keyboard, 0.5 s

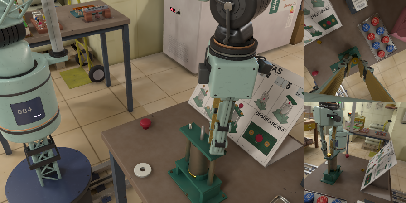R 155 477 506, 0 100 -1, -7 -1 -100, 27. Camera 703, 0 58 82, 100 1 0

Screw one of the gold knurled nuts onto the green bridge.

> e18 z15
